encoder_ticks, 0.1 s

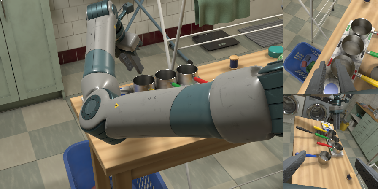R joints 39 47 -20 134 -102 71 -16, 548 -143 251, 45 74 -51, 89 -35 28, 128. L joints 58 31 -36 75 -112 86 -30, 789 244 94, 30 -42 -86, -82 -58 0, 26. Torso joints 718. Camera -361 642 737, 80 -29 -52, -37 -93 -6
2486,2587,1824,3570,889,2855,1861,128,2709,2406,1640,2896,769,3026,1701,26,718

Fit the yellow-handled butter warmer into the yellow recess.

2486,2587,1824,3570,889,2856,1862,128,2702,2405,1640,2892,769,3018,1696,26,718
